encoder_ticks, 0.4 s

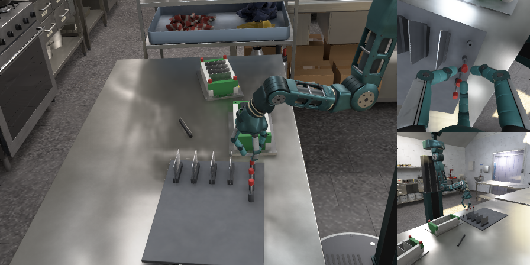R joints -17 5 105 -21 -75 -148, 458 74 122, 0 0 -100, -96 28 0, 32, tips 0 -24 152, 21 12 152, -21 12 152. Torso joints 830. Base. Camera 490 1200 953, 9 -83 -55, -100 -7 -6
1858,2106,3238,1808,1190,365,32,0,-24,152,21,12,152,-21,12,152,830,0,0,2048

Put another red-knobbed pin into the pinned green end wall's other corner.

1859,2094,3190,1801,1245,388,32,0,-24,152,21,12,152,-21,12,152,830,0,0,2048
